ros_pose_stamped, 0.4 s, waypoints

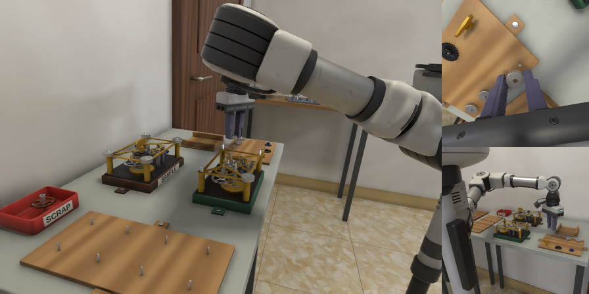R 646 -244 67, 1 0 -100, 54 84 0, 24. Base. Camera 470 513 294, 25 -91 -33, -96 -29 6
pose: {position: {x: 0.6461, y: -0.2445, z: 0.0674}, orientation: {x: 0.279, y: 0.960, z: 0.001, w: 0.005}}
gripper: {position: 0.0240}
base: {forward: 0.0000, left: 0.0000, turn_left: 0.000}

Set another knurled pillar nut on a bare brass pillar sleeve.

pose: {position: {x: 0.6419, y: -0.1712, z: 0.0961}, orientation: {x: -0.147, y: 0.989, z: 0.002, w: 0.003}}
gripper: {position: 0.0196}
